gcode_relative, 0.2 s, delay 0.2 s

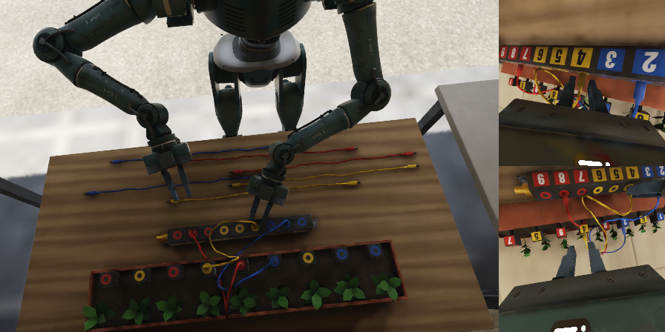R 505 -243 1019, 84 22 -50, -26 97 0, 24. L 562 -57 887, 76 -41 -50, 47 88 0, 24. Base. Camera 754 -61 1729, -40 0 -92, 9 100 -4

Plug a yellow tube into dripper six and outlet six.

T2 G91 G1 X-18.4 Y10.2 Z12.9
